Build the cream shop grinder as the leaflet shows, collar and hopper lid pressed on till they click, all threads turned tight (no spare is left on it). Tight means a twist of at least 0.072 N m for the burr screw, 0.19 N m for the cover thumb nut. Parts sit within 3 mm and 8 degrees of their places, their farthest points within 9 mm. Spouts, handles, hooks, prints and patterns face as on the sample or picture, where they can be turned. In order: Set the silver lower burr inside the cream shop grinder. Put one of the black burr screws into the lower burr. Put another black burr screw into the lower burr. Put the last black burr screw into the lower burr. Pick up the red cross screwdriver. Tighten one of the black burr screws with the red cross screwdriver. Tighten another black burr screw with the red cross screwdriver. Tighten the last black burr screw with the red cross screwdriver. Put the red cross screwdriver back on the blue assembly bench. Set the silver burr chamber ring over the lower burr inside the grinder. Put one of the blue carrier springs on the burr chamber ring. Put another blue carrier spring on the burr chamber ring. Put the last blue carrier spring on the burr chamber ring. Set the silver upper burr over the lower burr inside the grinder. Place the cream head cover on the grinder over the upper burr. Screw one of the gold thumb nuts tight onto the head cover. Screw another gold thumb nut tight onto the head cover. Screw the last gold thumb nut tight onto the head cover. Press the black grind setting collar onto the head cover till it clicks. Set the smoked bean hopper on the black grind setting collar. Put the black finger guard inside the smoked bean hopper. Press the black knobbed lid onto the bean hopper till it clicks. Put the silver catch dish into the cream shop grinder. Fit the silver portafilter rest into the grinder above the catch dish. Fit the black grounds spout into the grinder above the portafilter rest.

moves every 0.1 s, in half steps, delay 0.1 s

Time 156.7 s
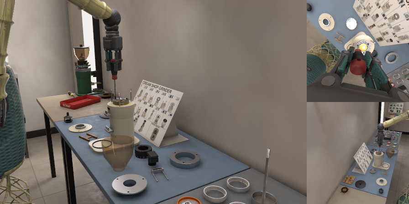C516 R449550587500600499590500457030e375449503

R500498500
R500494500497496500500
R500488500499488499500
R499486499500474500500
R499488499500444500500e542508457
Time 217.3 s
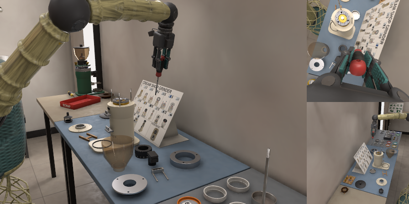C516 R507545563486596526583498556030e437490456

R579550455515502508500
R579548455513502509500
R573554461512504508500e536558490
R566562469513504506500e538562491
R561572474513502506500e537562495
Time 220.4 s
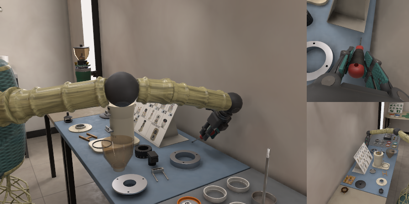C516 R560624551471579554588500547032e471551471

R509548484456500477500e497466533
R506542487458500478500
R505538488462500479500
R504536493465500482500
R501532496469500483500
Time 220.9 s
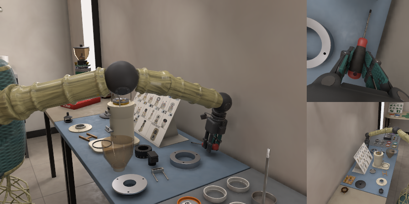C516 R563638546488597521588500547031e470542480

R500522497478500488500
R499512499485500492500
R500504500
hold
hold
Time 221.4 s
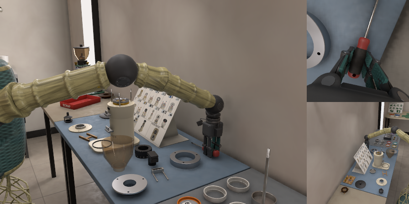C516 R564645544499600501588500547031e469539488

R499500501
R499500501499500499515
hold
hold
hold
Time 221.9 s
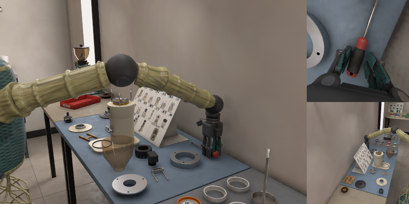C516 R564645544500600500588500547046e469538488

hold
R499498501
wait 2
R500486500
R497474500
R491456498
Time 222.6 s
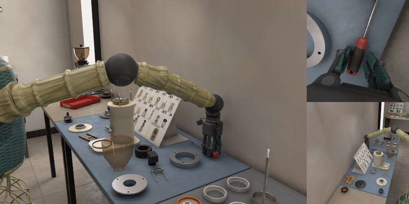C516 R564643544500600500588500547046e469538488

R481446494500502500500e487464475
R460450482500504500500
R435464471500508500500
R416476464500510500500
R406486461500512503497e463436431
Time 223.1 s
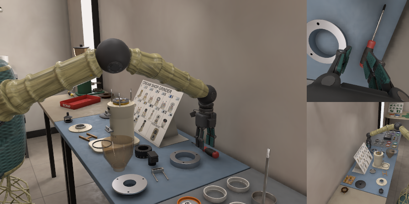C516 R553632539500600500590499543046e464525479

R403492458500512503500e461444432
R404496456499512501500e459446438
R405498459499512501500e458450445
R410496462500512503500e461456451
R434498472500508503500e470468465
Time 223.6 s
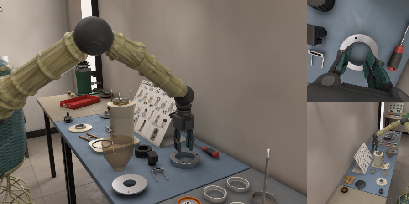C516 R527630528500600500594500533043e452508462

R458500481499504501500e481480480
R480502492499502501500
hold
hold
hold
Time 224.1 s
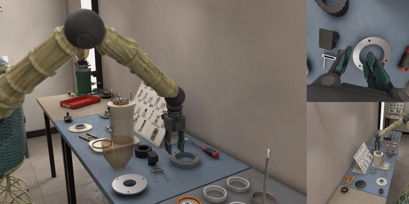C516 R519630524500600500595500530043e447503456

Re498490514
Re492474536
Re488464552
Re487464559
Re487468559
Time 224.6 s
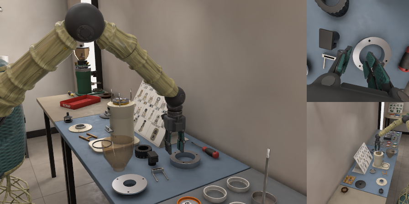C516 R519630524500600500595500530043e446498463

R499498499e487470559
Re486472560
Re489476560
Re489480560
Re489482560
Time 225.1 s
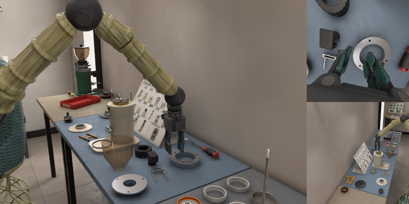C516 R519630524500600500596500530043e443490479

Re490488550
hold
hold
hold
hold
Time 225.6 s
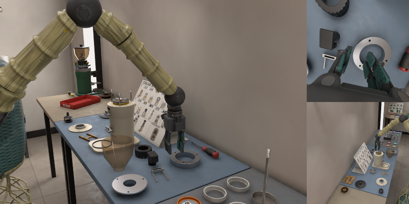C516 R519630524500600500596500530043e441488489

hold
R499504501
R499514501
R499526501500502500500
R499532501
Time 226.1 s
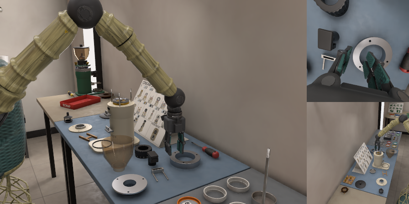C516 R519632524500600500596500529043e441488489

R499532501
R499528501
R499520501
R499510501
R499504501
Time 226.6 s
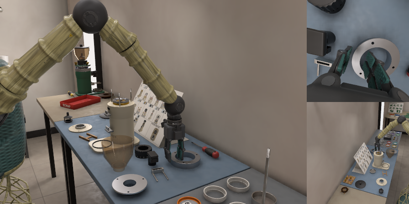C516 R519640525500600500596500529043e445492491

hold
R500500500499500501460
R500498500499500501460
R499498501500500500460
R499498501501500499471
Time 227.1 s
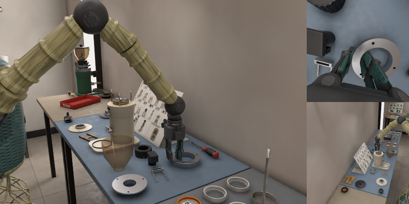C516 R519640525499600500596501529029e445493492

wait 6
R500496500500500500500
hold
hold
hold
R499494501
R499488501
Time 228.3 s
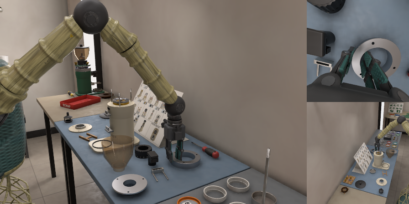C516 R519640525499600500596501529029e445493492

R500478500
R500468500
R499460501
R499456501
R499464501500500497500
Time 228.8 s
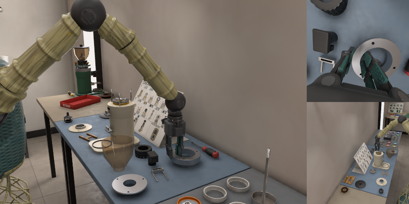C516 R519634525498600500596502529029e443490491

R499478501
R500488500
hold
hold
hold
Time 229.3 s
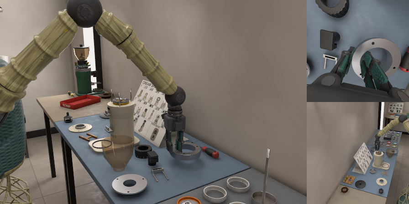C516 R519630525499600500596502529029e440487491

R490482508e491490495
R482468514
R469446523501498496500
R458428532501496496500
R451416536501494499500
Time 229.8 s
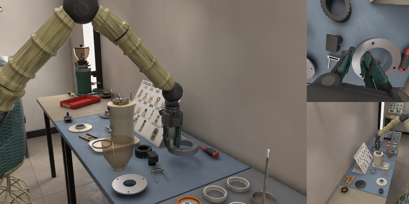C516 R515624527499600500596501529029e436483491

R449414538500494500500e442450499
R449414538500496500500e440452497
R449414538501496499500e438454500
R448414539500494497500e438456500
R448412539500494497500
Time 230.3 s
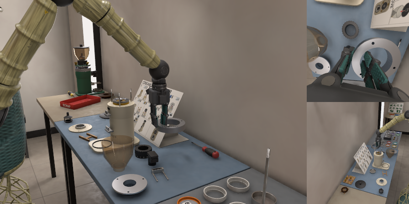C516 R501602537499600500594501534029e419469491

R448412539501496499500
R449414538500496500500
R451414539500494500500e442470496
R450414541501494499500e443474491
R448418539501496499500
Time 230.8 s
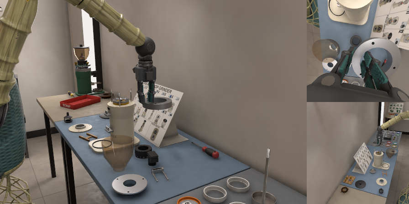C516 R487579548499600499592501539029e402458491

R444424541501496499500
R437442548501494499500
R430462553501494499500e457484509
R425482559501492499500
R421496560501492499500
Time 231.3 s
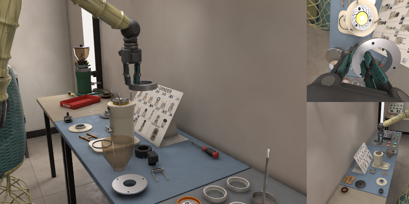C516 R471562560500600499590501543029e386452493

R421506560500492500500
R429510554500494500500e474496522
R447510541503496500500e485498513
R467506524503496500500
R483502509
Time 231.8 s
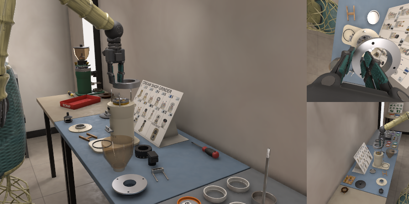C516 R451564575499600499587501549029e377450499

R494498503
hold
hold
hold
R493498502
